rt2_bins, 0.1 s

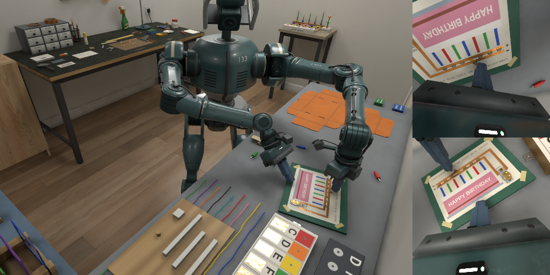R 521 187 24, 50 47 -73, 67 -74 -1, 0. L 568 322 27, -6 9 -99, -53 84 11, 0. Base. Camera 1166 -132 635, -82 5 -57, 4 100 3

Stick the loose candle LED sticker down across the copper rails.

0 128 128 128 128 128 128 255 128 128 128 128 128 125 254 128 128 128
